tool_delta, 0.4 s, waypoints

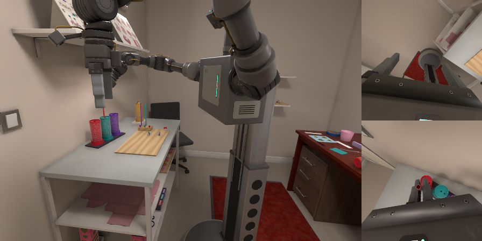R -521 170 1174, -59 75 -30, -45 1 89, 7. L -191 80 456, 0 100 0, -22 0 98, 110. Base. Camera 1380, 1 28 96, 100 -2 0

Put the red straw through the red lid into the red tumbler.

R540503538502500496498 L500499500500500500500 B500500500
